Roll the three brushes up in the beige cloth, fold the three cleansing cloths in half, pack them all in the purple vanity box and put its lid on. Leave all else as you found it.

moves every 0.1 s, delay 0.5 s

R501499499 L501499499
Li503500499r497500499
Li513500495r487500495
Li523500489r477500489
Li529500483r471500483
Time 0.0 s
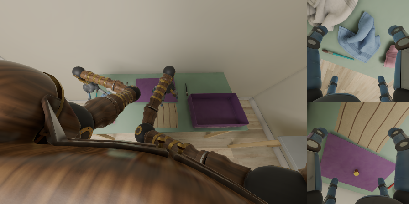C564 R526699368500600500404500530196t500390679i609500679m500609679r391500679e490636270 L370709377500600500596500470195t500610679i610500679m500390679r390500679e466644336 E517563

Li523500484r477500484
Lr487500490
Li507500494r494500495
Li503500497r495500496
Lr497500497
hold
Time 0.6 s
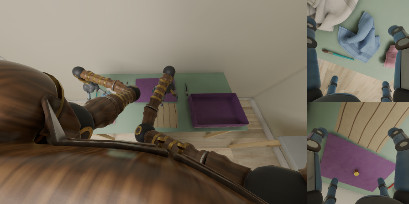C564 R526699369500600500404500530196t500390679i609500679m500609679r391500679e490636271 L370709377500600500596500470195t500610679i636500666m500390679r363500666e466644336 E517563

L500498500501501500500
L499497502501502500500r497500497
L497495504501503501500
L496494507502504501500e494501501
L495493510503505501500e492502500
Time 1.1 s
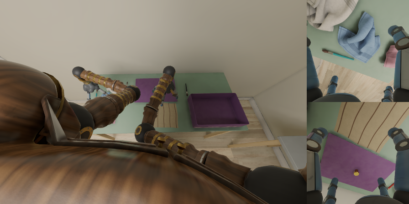C564 R526699369500600500404500530196t500390679i609500679m500609679r391500679e490636271 L370709377500600500596500470195t500610679i645500658m500390679r355500659e466644336 E517563

L495493511503506501500e491501501
L494492513503507501500e490500501
L494490516504508501500e489501501
L493489517504509502500e488502501
L493489518504510502500e487502500
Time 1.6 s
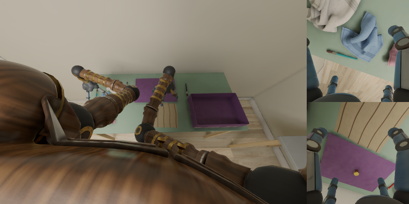C564 R526699369500600500404500530196t500390679i609500679m500609679r391500679e490636271 L368707380499600502594501465195t500610679i646500657m500390679r357500660e464644336 E517563

L493488519505512502500e485502499
L494488520505513502500e485502499
L494488521505514503500e484502499
L495488521505515503500e484502499
L497489521505516502500e483503498
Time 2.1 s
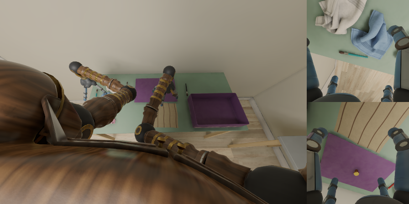C564 R526699369500600500404500530196t500390679i609500679m500609679r391500679e490636271 L364702389498600508587506452195t500610679i646500657m500390679r357500660e459644336 E517563

L498490521504516502500e482504497
L499491520504517502500e481503496
L501492519504519502500e482503495
L504495517504520502500e482504494
L506497516503520502500e482504494
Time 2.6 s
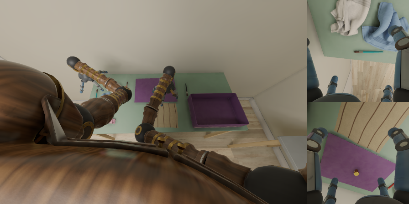C564 R526699368500600500404500530196t500390679i609500679m500609679r391500679e490636271 L361697401497599516571513431195t500610679i646500657m500390679r357500660e451646336 E517563

L507499514502520502500e481504493
L509502512502521501500e481504492
L511505510502522501500e481504492
L513507508501522500500e481504491
L513507506501521500500e481503491
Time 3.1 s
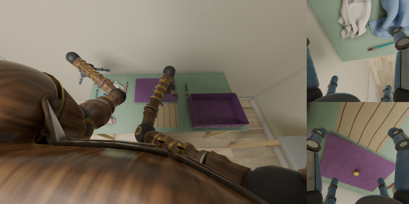C564 R526699368500600500404500530196t500390679i609500679m500609679r391500679e490636271 L361694413500598522542520412195t500610679i646500657m500390679r357500660e441648333 E517563

L512506505502521500500e482502492
L510504505503521500500e481501493
L508502505503520500500e480500494
L505498507503519501500e479498496
L503495507504518502500e479497496
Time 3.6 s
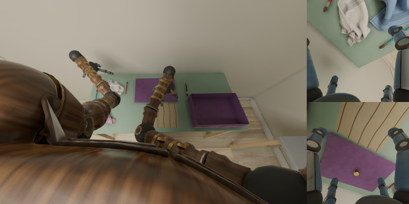C564 R526699368500600500404500530196t500390679i609500679m500609679r391500679e490636271 L367696419507598521503521402195t500610679i646500657m500390679r357500660e432651329 E517563

L501494507505518502500e478496496
L501494505504518501500e478495496
L500495503504517501500e478495496
L499497501504516502500e478495494
L498499498503516502500e478495493
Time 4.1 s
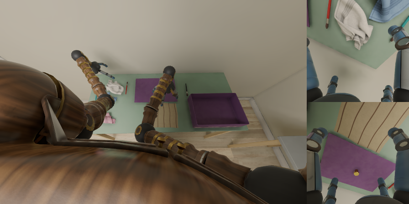C564 R526699368500600500404500530196t500390679i609500679m500609679r391500679e490636271 L372698424513597521465524409195t500610679i646500657m500390679r357500660e422651324 E517563

L497501496502515502500e479495494
L495503494502514502500e479495493
L492505492501514503500e479495492
L489506490500513504500e480495492
L487508488500512504500e480495491
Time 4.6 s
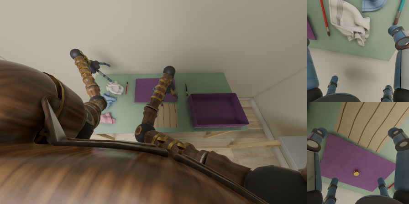C564 R526699368500600500404500530196t500390679i609500679m500609679r391500679e490636271 L372697426516596522437527427195t500610679i646500657m500390679r357500660e411650321 E517563

L486509486499510504500e481495490
L484510484498509505500e482495491
L483510484498509505500e483494491
L483510483498509505500e483494490
L483511482498509505500e484495490
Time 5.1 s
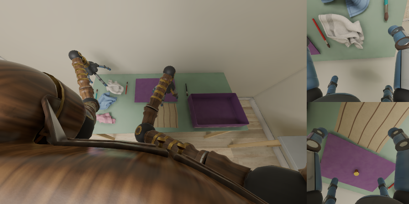C564 R526699368500600500404500530196t500390679i609500679m500609679r391500679e490636271 L367700423516597519418523447195t500610679i646500657m500390679r357500660e400649316 E517563

L484512481498508504500e486496490
L485512481497507504500e487495491
L486512480497506504500e487495492
L487511481497506503500e488496492
L488511481497506502500e489496493
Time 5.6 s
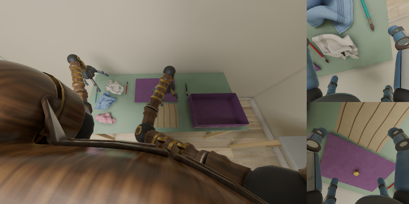C564 R527699369500600500404500530196t500390679i609500679m500609679r391500679e490636271 L358707415509599513408514463195t500610679i646500657m500390679r357500660e391647309 E517563

L489510482497505502500e491496493
L490509483498505502500e492496493
L492508484498504502500e493497494
L493508485498503502500e493497496
L494507487498503501500e494496497
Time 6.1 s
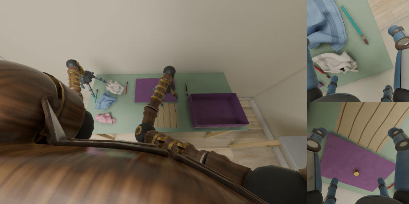C564 R527699369500600500404500530196t500390679i609500679m500609679r391500679e491636271 L349714405504600507403506475195t500610679i646500657m500390679r357500660e384646302 E517563

L495505489498503501500e495496499
L496503490498502501500e496497500
L498502492e497498500
L499501495500501500500
hold
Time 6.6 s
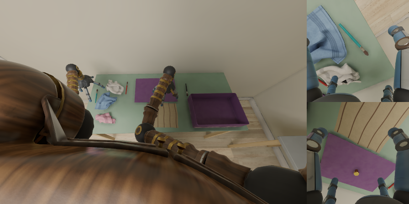C564 R527699369500600500404500530196t500390679i609500679m500609679r391500679e491636271 L344720397501600502402501483195t500610679i646500657m500390679r357500660e380646297 E517563

L500499498
hold
hold
hold
hold
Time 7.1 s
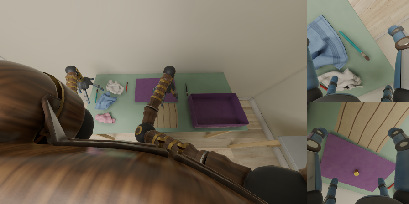C564 R527699369500600500404500530196t500390679i609500679m500609679r391500679e491636271 L342722393500600500401500486195t500610679i646500657m500390679r357500660e379645295 E517563

hold
L502497497
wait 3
Ri502500499r498500499
Ri510500496r490500496
Ri521500490r479500490
Ri525500487r475500487
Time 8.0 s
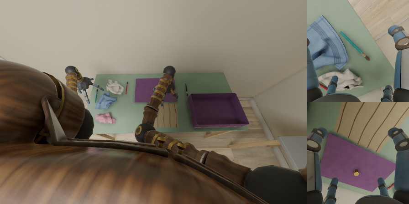C564 R527699369500600500404500530196t500390679i609500679m500609679r391500679e491636271 L342722392500600500401500486195t500610679i646500657m500390679r357500660e379645294 E517563

Ri521500487r479500487
Ri516500489r484500489
Ri511500491r489500491
hold
hold
Rt500501500m500499500 Lt500499500m500501500r497500497
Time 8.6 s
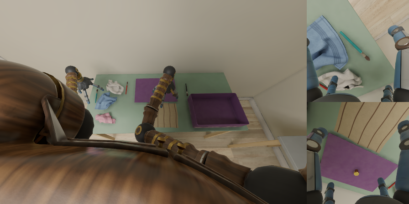C564 R527699369500600500404500530196t500390679i632500668m500609679r368500668e491636271 L342722393500600500401500486195t500610679i646500657m500390679r357500660e379645294 E517563

Rt500506502i503500497m500491503r497500497 Lt500494502i498500502m500509503r498500498
R502499500t500502500i504500496m500498500r496500496 Lt500498500i501500500m500502500r497500497
R504499500t500504499m500497499 Lt500496500m500504500
R504499501t500502499m500499498 Lt500498499
R505500502t500503499m500497499 Lt500497499m500503499
R505500502t500504500m500496500 Lt500497499m500503499
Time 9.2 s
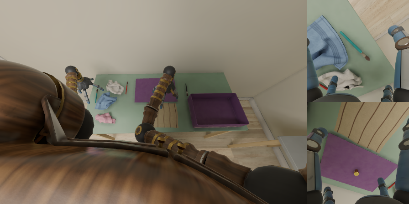C564 R527699369500600500404500530196t500391679i642500661m500609679r358500661e491636271 L342722393500600500401500486195t500609679i646500657m500390679r357500660e379645294 E517563

R506499502t500504500m500495500 Lt500496500m500503500
R507499503t500504500m500495500 Lt500496500m500504500
R508499504500499500500m500495500 Lt500497500m500505500
R508499504t500502500m500495500 L501499499t500497500
R508499504t500505500m500495500 Lt500495500m500504500
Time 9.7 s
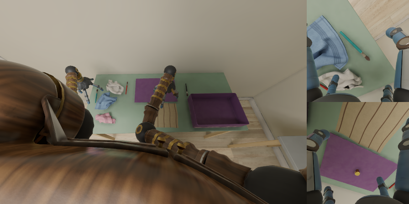C564 R528699370500600500405500530187t500397679i641500662m500603679r359500662e491636272 L342722393500600500401500486187t500604679i647500657m500397679r358500661e379645294 E517563

R509499505t500503500m500495500 Lt500497500m500504500
R510499505t500505500m500495500 Lt500496500m500504500
R511499505m500496500 L501499498m500504500
R512499506t500505500m500495500 Lt500495500m500504500
R511499506501499500500t500503500m500496500e504496511 Lt500492500m500505500
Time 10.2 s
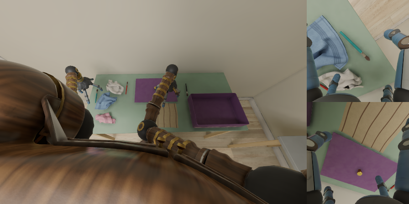C564 R532699372500600499404500529174t500402679i641500662m500595679r359500662e493636276 L342722393500600500401500486175t500598679i647500657m500404679r358500661e379645294 E517563

R512499507t500505500m500495500 L501499499t500495500m500505500
R512499507t500503500m500496500 Lt500493500m500505500
R513499507t500505500m500495500 Lt500498500m500505500
R513500507t500503500m500496500 Lt500494500m500505500
R513500508t500505500m500495500 Lt500498500m500505500
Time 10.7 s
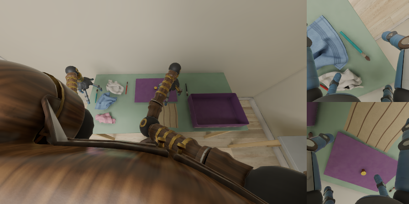C564 R537699376500600499404500529160t500409679i641500662m500588679r359500662e496635280 L342722392500600500401500486163t500592679i647500657m500409679r358500661e379646294 E517563

R513499508t500500501 Lt500494500m500505500
R514498508t500508500i503500498m500486500r497500498 L501500499t500497500m500505500
R514499508t500501500i505500495m500498500r495500495 L501500499500501500500t500493500m500505500
R515499508500499500500t500505499m500495500e508494514 Lt500497500m500505500
R514499508t500508500e508493514 Lt500494500m500505500
